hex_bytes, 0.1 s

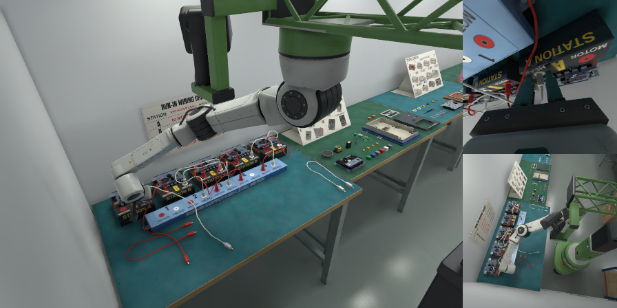R -402 731 845, -14 77 63, -98 0 -22, 26. Base. Camera 812, -3 53 85, 100 5 0

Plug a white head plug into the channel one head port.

805804745800800800B92800800800
